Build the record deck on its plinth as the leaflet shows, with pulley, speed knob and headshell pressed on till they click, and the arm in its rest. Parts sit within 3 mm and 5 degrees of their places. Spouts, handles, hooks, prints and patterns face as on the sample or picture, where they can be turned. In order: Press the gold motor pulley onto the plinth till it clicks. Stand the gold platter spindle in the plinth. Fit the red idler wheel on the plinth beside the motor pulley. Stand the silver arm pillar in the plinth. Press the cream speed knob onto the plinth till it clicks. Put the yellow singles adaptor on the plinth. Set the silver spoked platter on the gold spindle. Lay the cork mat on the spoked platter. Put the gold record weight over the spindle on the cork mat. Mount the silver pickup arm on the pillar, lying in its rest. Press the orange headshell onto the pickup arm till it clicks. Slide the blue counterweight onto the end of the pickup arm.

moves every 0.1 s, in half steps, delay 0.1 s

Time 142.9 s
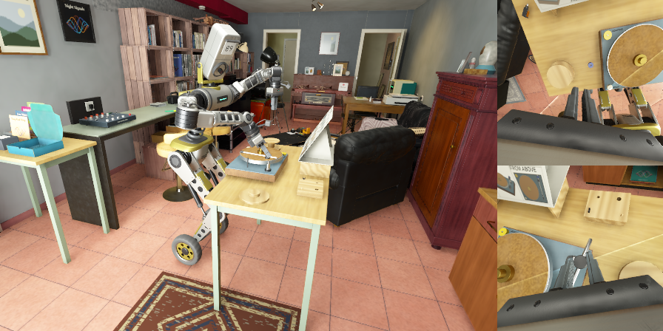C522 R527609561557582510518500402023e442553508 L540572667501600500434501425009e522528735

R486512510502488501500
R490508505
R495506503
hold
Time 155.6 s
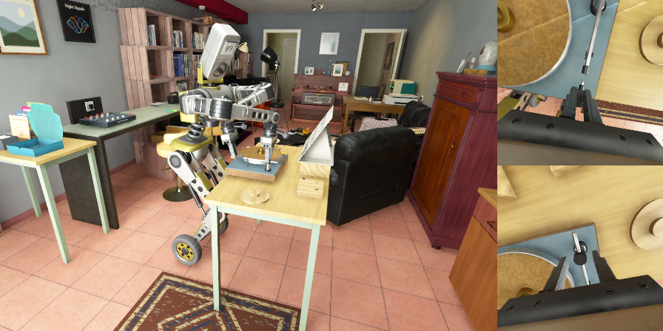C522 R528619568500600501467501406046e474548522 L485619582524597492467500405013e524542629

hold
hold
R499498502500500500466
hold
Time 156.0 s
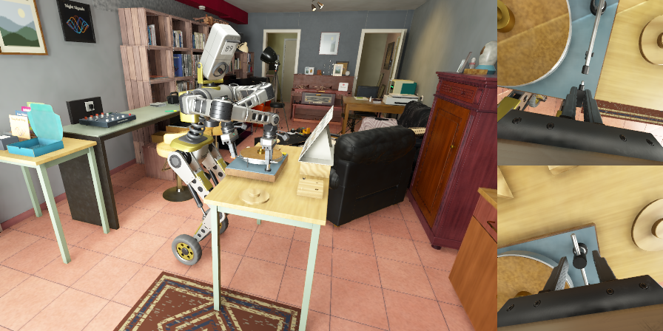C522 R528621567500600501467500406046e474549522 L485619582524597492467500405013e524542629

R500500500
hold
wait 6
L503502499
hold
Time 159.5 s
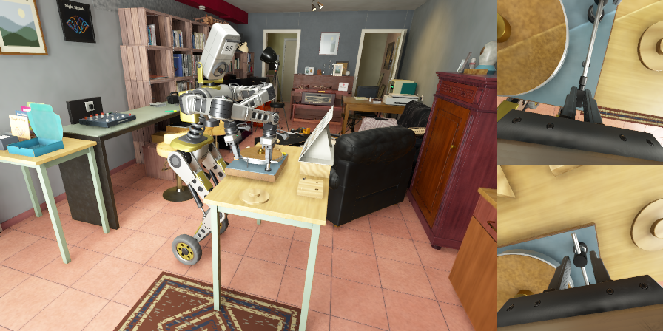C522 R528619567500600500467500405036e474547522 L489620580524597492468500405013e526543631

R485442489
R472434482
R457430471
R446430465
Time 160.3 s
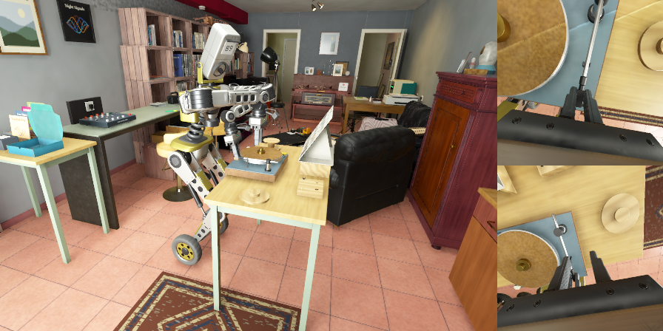C522 R512592557500600501467501405036e454537513 L489621580524597492467500405026e526543631

R434438459 L500492500
R434442459 L500484500
R439448463501500503500 L504472499499502497500
R448456468e446498499 L510462501499504497522
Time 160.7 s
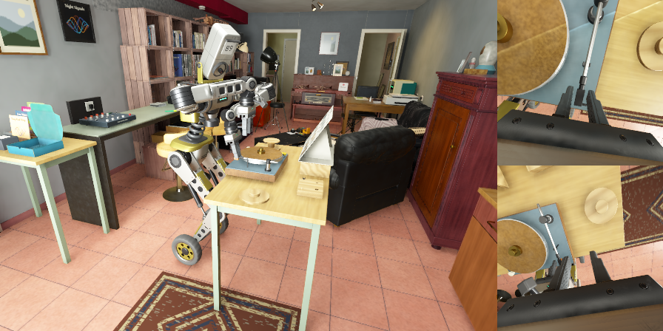C522 R497578548500600501467501405036e437536509 L489619580524597492467500405026e526542631

R461470477 L525460508497510495500
R477482486499500502500 L540464511496516492500
R490492492 L556474517495522490500
L564484522496528488500
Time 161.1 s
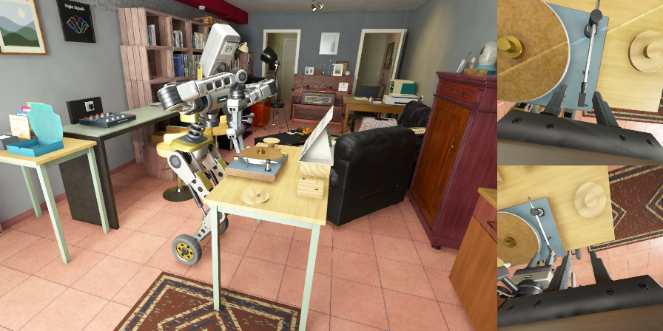C522 R489571543499600501468501405036e428536509 L494611582527595488460499408048e529537636

L570488525494530485500e535474560
R502500501 L569492527492530485500e535476566
L566492529490530486500e534482575
L564494534489530488500e531486582
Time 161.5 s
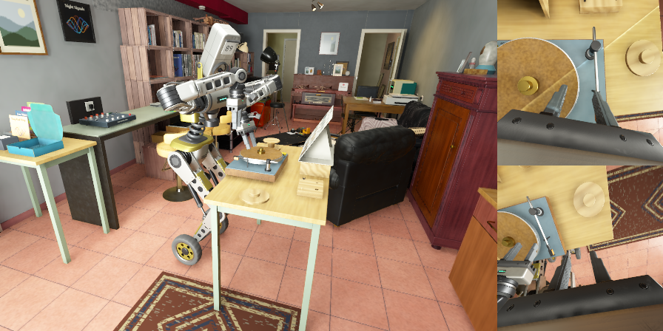C522 R488571542498600501467501405036e428536509 L509608587533591476441500419048e537532649

L561494537491530489500e531490590
L556494540491530489500e527494596
L552494545489530490500
L549494550489530490500
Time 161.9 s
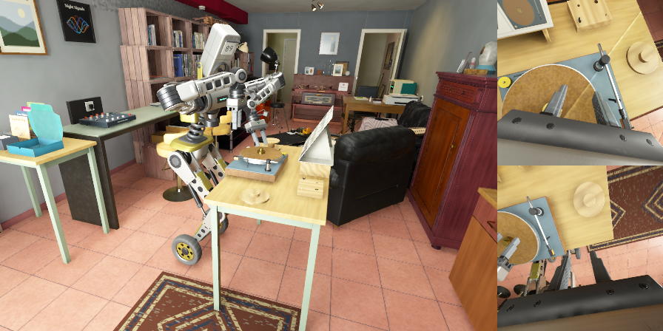C522 R488571542498600501467501405036e428536509 L522606595534586462424501435048e543530668

L543496554488530492500
L538496555486530491500e494512625
L533500560485528493500e482522629
L525504563487528494500e471542636
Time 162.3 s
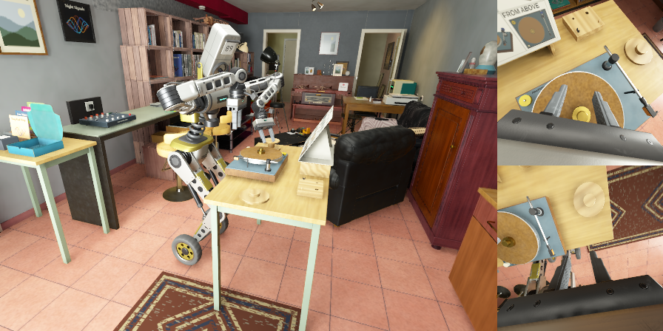C522 R488571543498600501467501405036e428536509 L532605606529579446411501454048e545532695

L521510570487528496500e454558645
L516514577489526496500e436556641
L510518584491520497500e419556627
L507522587492514497500e407552614
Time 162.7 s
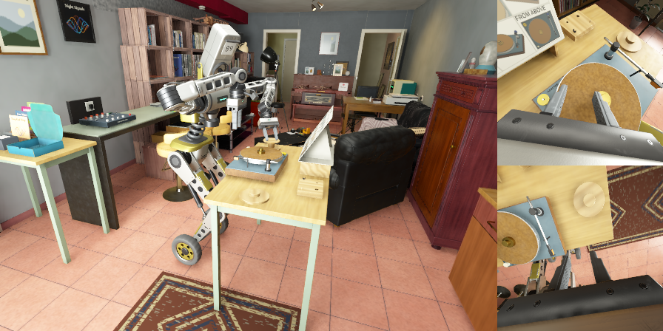C522 R488571543498600501467501405036e428536509 L536607621519573434404500473048e535542725

L502530587496508499500e402550596
L497538583499504497500e404542573
L493552578
L492564569
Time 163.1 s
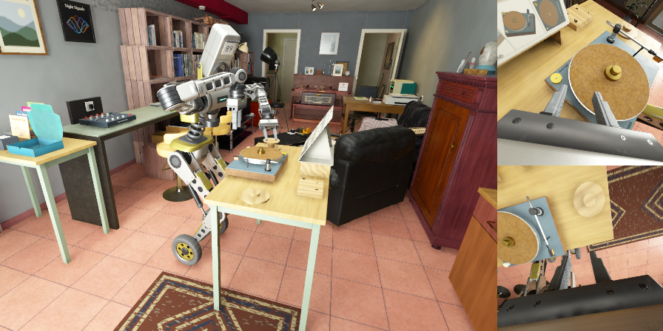C522 R488571543498600501467501405036e428536509 L537613640515569430402501479048e514553746

L494570557
R500500500 L494564542
L495548528e499498502
L496532518502500501500e504496499
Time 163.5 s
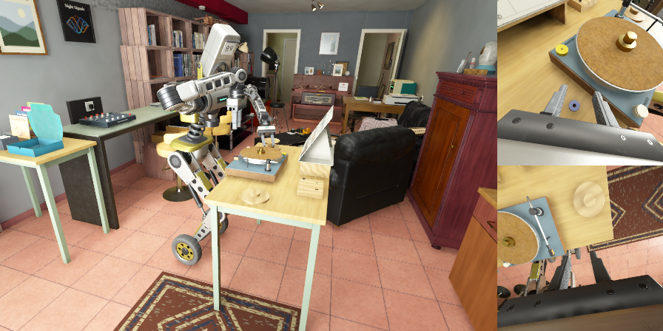C522 R488571543498600501467501405036e428536509 L535627653516569430402501480048e504556751

L499516508e504498499
Le502500501
hold
hold
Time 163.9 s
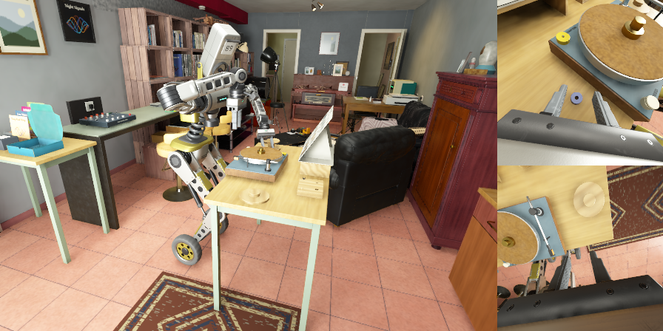C522 R488571543498600501467501405036e428536509 L535632655516570430402501479048e505555751

hold
hold
hold
L501498498
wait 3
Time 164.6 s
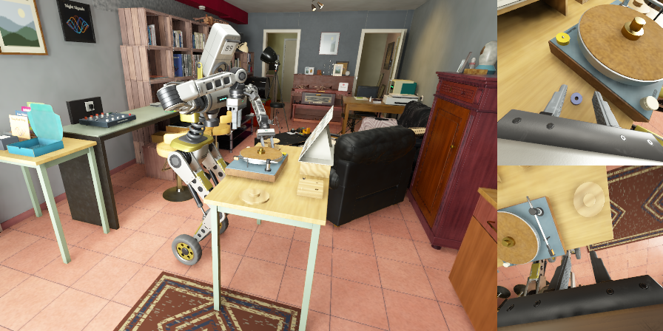C522 R488571543498600501467501405036e428536509 L535631655516570430402501480048e505555751

L500506500
L503514499502502501500
L503524499501502503500
L503532499501502503500
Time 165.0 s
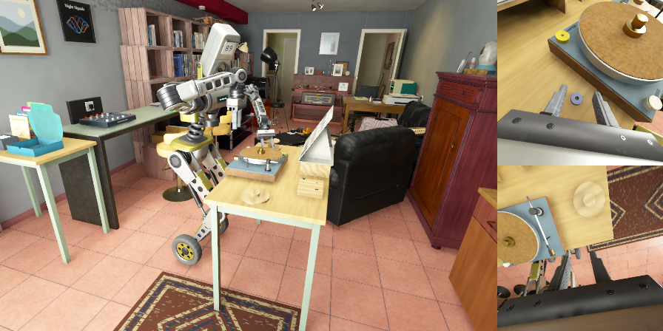C522 R488571543498600501467501405036e428536509 L535633654515570430402501480048e506556750

L501534498
L501532498e520510485
L502522501e509510492
L502512501e503506497
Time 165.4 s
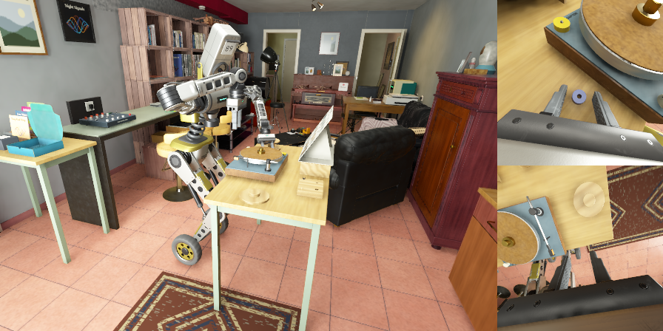C522 R488571543498600501467501405036e428536509 L535640654513571431402500481048e512557747

Le501504498
hold
L500502500
L500502500497500501465
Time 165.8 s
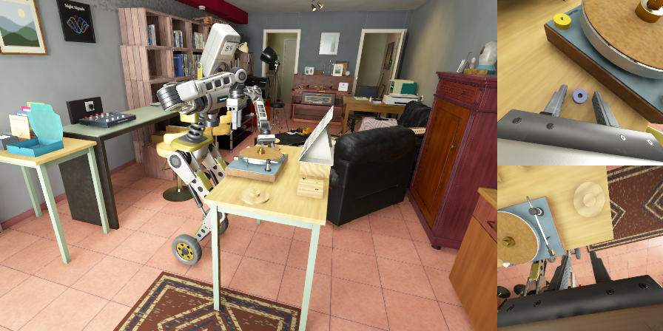C522 R488571543498600501467501405036e428536509 L535641654514571431402500481048e512558747

hold
L500502500500502500500
hold
hold
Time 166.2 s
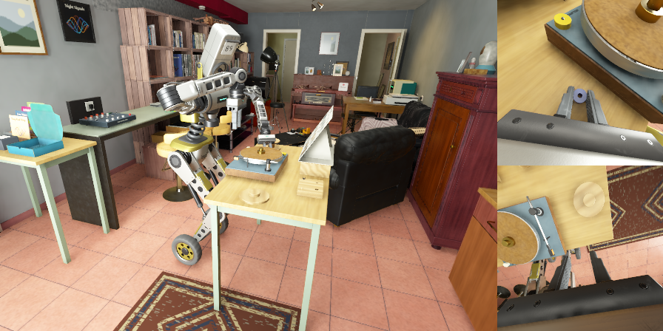C522 R488571543498600501467501405036e428536509 L536641654513571431402500481023e512558747

hold
L498494499
L500482500
L499464496500502500500
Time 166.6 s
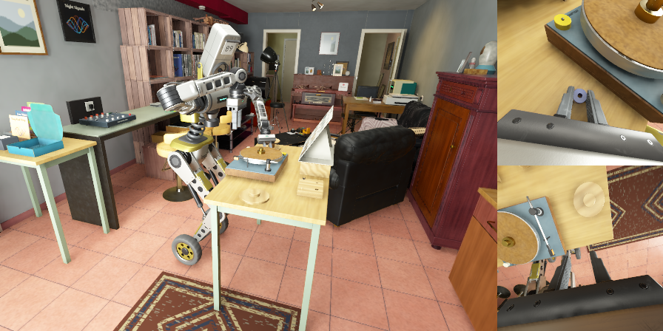C522 R488571543498600501467501405036e428536509 L535640654513571431402500481023e512557747

L499450491502504501500
L497436484506510500500
L496424475512516502500
L496424467516522501500
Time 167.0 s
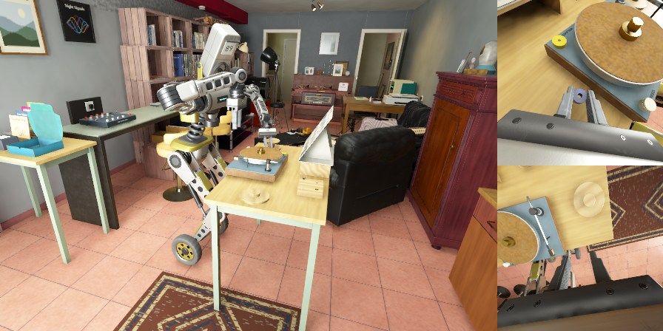C522 R488571543498600501467501405036e428536509 L535628652509574433401500487023e508555750

L496430461519528500500
L497442459522530499500
L497454459522530499500
L499468458522528499500
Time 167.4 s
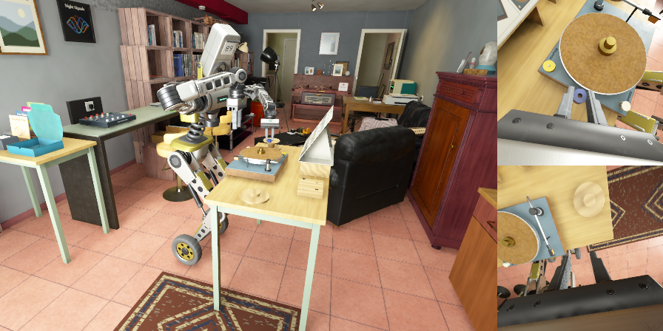C522 R488571543498600501467501405036e428536509 L534614644497583444400501507023e517554744

L499478458522528497500
L499484460521528494500e564490429
L499488460519530494500e556488426
L499490460520530492500e552480420
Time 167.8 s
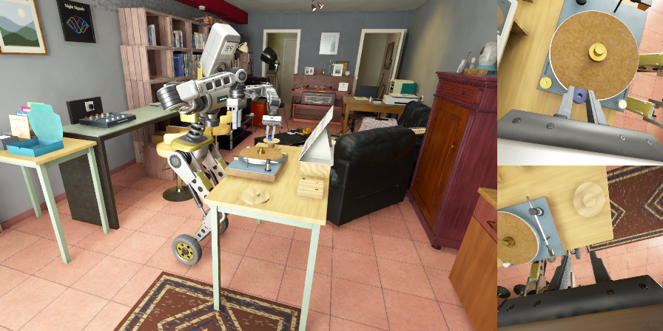C522 R488571543498600501467501405036e428536509 L534609635489591460404501529023e532550730

L501490458520528490500e546476418
L503490459520528490500e539478414
L503490461518530489500e532482418
L503490459518530489500
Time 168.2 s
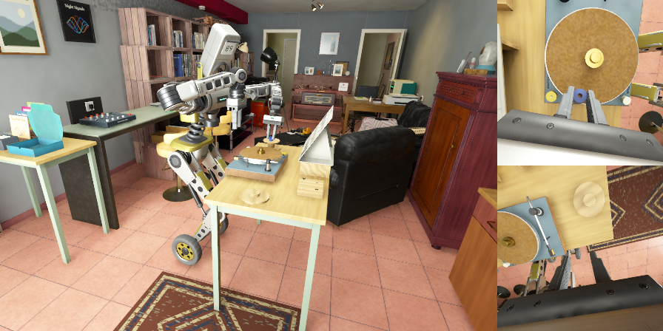C522 R488571543498600501467501405036e428536509 L534607626488597478413501550023e543546712

L503490459517528487500
L503494459518528485500
L503494459516528484500
L506496458514530484500
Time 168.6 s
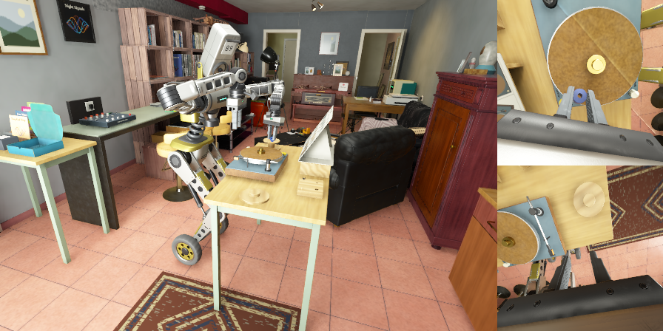C522 R488571543498600501467501405036e428536509 L535606617495600493426501568023e547542694

L506500458514530484500
L506502458514528484500
L506502456513528481500
L506502456511530480500
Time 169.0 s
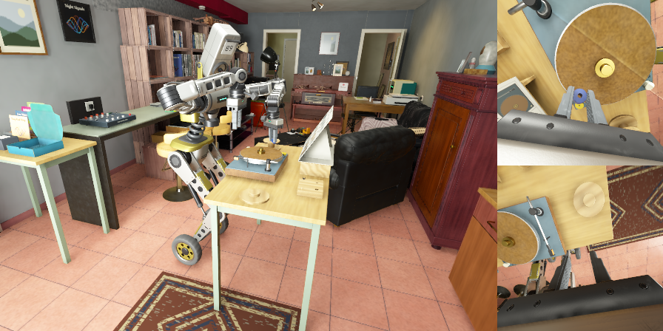C522 R488571543498600501467501405036e428536509 L536605607507600504443501582023e547539677

L506504456511530480500
L506504456509528480500
L507504454507528479500
L508504452507530479500
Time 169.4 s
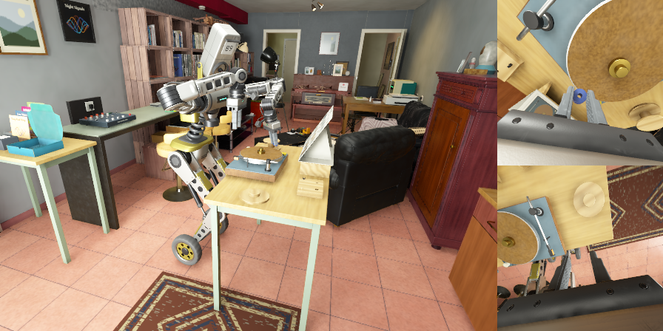C522 R488571543498600501467501405036e428536509 L537606597523597508463501593023e544537662

L508506452507530479500
L506508451505528479500
L506510451503528478500
L506510451501530477500
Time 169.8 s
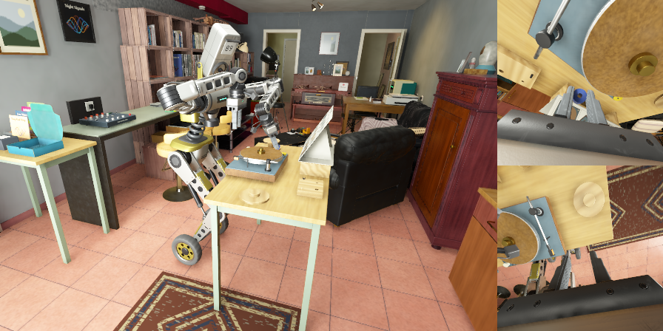C522 R488571543498600501467501405036e428536509 L539608587540591506484501599023e539537651

L506510451499530477500
L506508451499530478500
L506510451499530478500
L505512453497528478500
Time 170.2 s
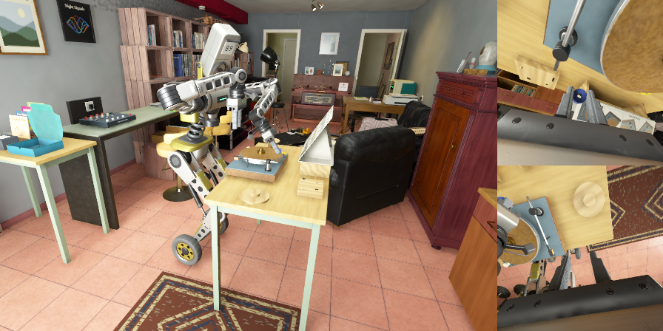C522 R488571543498600501467501405036e428536509 L540610576555583495507501600023e535537642

L504512455497528478500
L503512461496526482500
L503512465495522484500
L503512473497514489500
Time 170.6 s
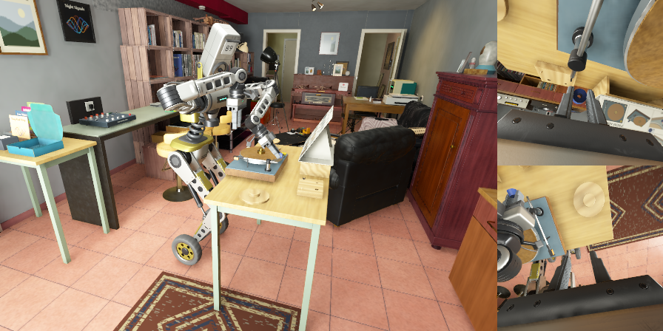C522 R488571543498600501467501405036e428536509 L541613567565574481527501596023e531539637

L501510479498508493500
L501508485499504497500e499518496
L501504492e506522502
L501502498e505512504
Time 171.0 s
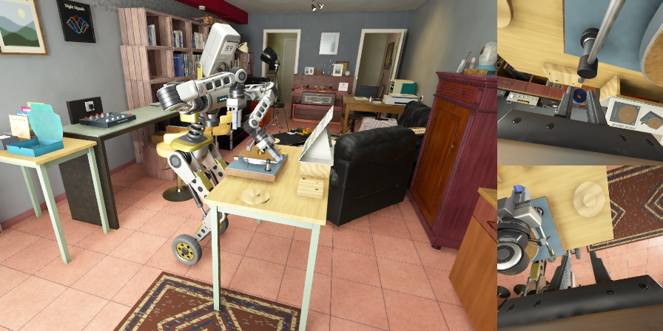C522 R488571543498600501467501405036e428536509 L542615563567571476533501595023e529542634

Le502506501
hold
hold
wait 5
L499504502
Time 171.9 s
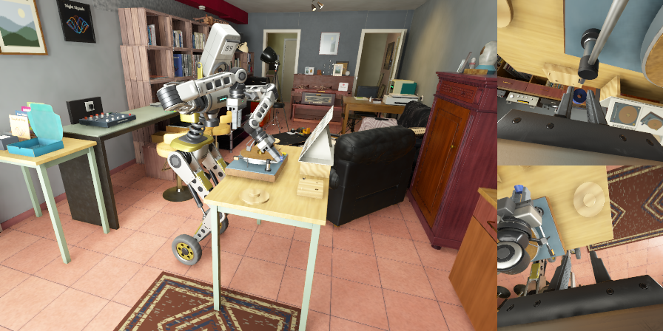C522 R488571543498600501467501405036e428536509 L542615563567571476532501595023e530544635

L497508501
L498514499
L499516497
L496518499
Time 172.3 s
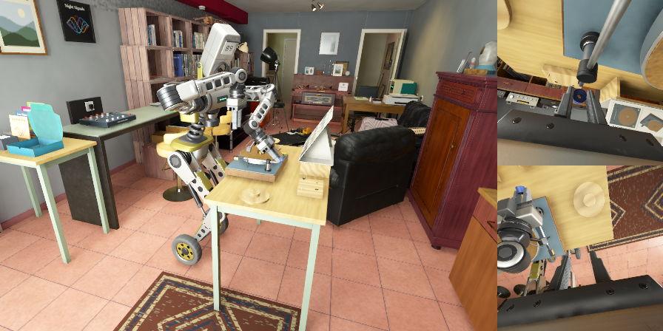C522 R488571543498600501467501405036e428536509 L541617563567571476532501595023e530545634

L494516500e501520498
L493512502e505522504
L492506504e506518506
L488502504
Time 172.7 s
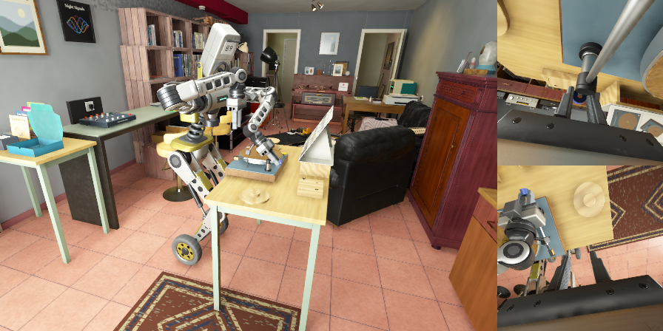C522 R488571543498600501467501405036e428535509 L540621563567571477532501595023e530549634

L484500505
L479500506
L476502509
L478502508
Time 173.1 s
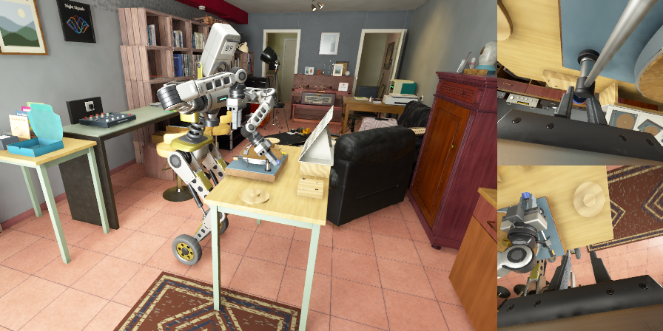C522 R488571543498600501467501405036e428536509 L538621564567570476532501595023e530550634

L481502506
L486502504
L491502503
hold
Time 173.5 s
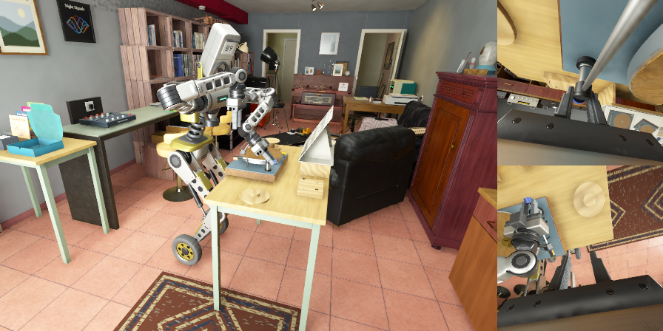C522 R488571543498600501467501405036e428536509 L535621565567570476532501595023e530549634

L493502502
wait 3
L492500504
L491500503
L488500504
L485500506
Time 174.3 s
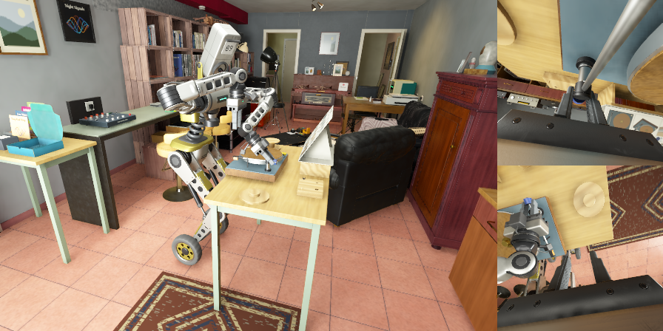C522 R488571542498600501467501405036e428536509 L534621565567570476532501595023e530549634

L484500505
L484500505
hold
hold
L486500504
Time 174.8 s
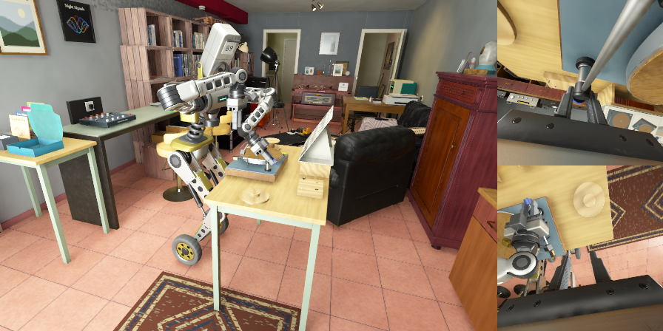C522 R488571542498600501467501405036e428536509 L534620565568570476532501595023e530549634

L491500503
L493502502501502503500
L496502501
hold
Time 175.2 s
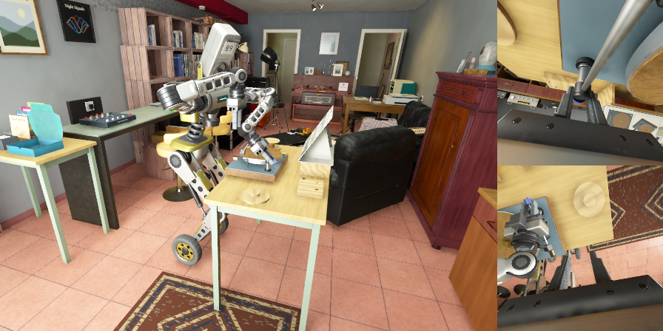C522 R488571543498600501467501405036e428536509 L534620565567570476532501595023e530549634

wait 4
L495500503
L492500504
L490500505
L488500504
L485500506
L481500506
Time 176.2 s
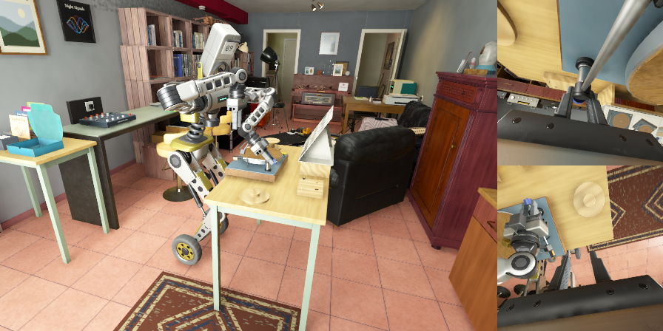C522 R488571542498600501467501405036e428536509 L534620565567570476532501595023e530549634

L481500506
L481500506
L481500506
hold
L484500505
L486500504
L489500503
L491500501
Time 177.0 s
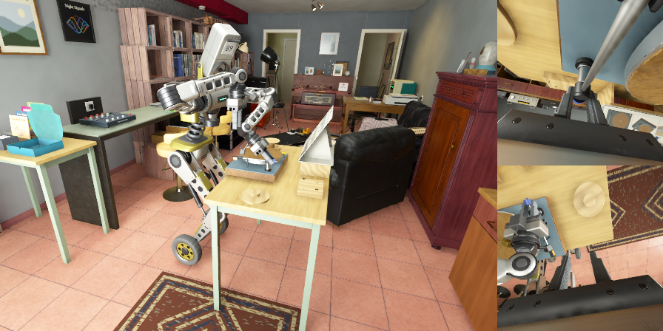C522 R488571542498600501467501405036e428536509 L534620566567570476532501595023e530549634

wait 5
L491500503
L490500505
L485500506
L483500507
hold
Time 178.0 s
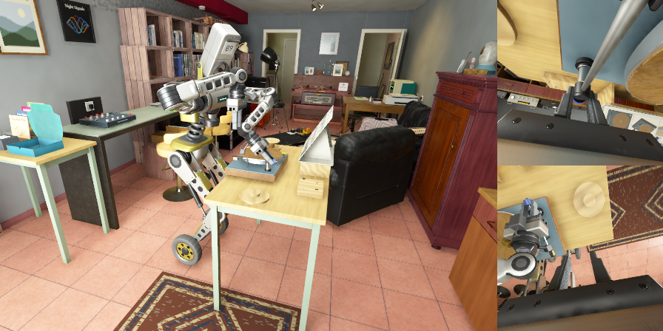C522 R488571542498600501467501405036e428536509 L534620566567570476532501595023e530549634

L481500506
hold
hold
L484500505
L486500504
L491500503
hold
L492500504
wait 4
L490500505
L487500506
L483500507
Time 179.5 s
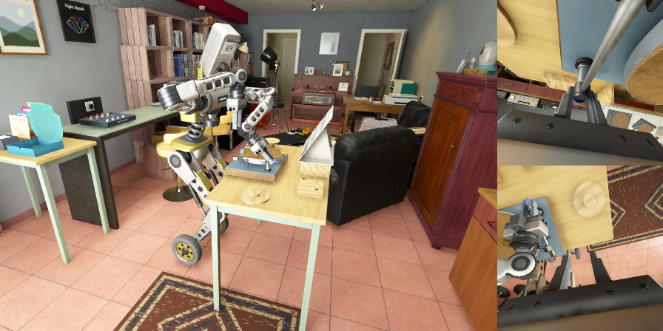C522 R488571542498600501467501405036e428536509 L534620566567570476532501595023e530549634

hold
L481500506
hold
L485500506
L488500504
L490500505
L492500504
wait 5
L490500505
L487500506
L485500508
L483500507
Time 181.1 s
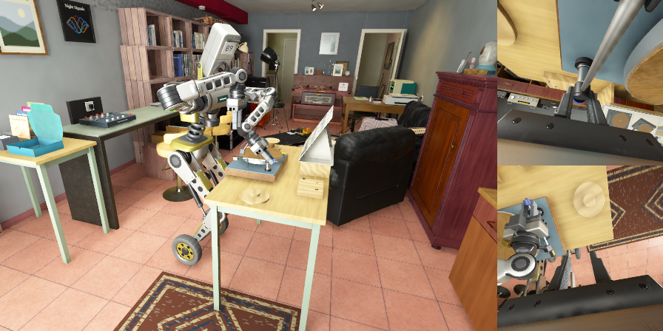C522 R488571542498600501467501405036e428536509 L534620566567570476532501595023e530549634

hold
L483500507
L485500506
L487500506
L490500505
L492500504
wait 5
L493502502501502503509
hold
